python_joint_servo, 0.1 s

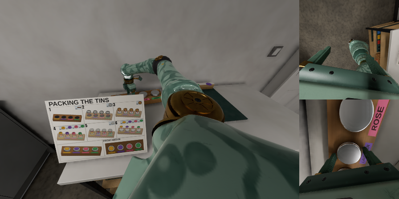R joints 100 70 -120 58 129 -81 132, 443 -628 62, 1 0 -100, -82 57 -1, 81. L joints 163 60 -137 119 158 -109 82, 360 310 329, 0 0 -100, 0 -100 0, 110. Torso joints 369. Base. Head -70 39. Camera 85 -80 537, 27 -73 -63, -94 -34 0
right.servo_j([1.750, 1.225, -2.099, 1.008, 2.254, -1.416, 2.309])
right.gripper.move(0.081)
left.servo_j([2.837, 1.040, -2.387, 2.079, 2.750, -1.911, 1.424])
left.gripper.move(0.110)
torso.move(0.369)
base.move(0.000, 0.000, 0.000)
head.move(-1.220, 0.681)

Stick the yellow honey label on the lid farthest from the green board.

right.servo_j([1.774, 1.243, -2.097, 1.034, 2.233, -1.432, 2.307])
left.servo_j([2.837, 1.041, -2.387, 2.079, 2.749, -1.911, 1.424])
head.move(-1.218, 0.681)
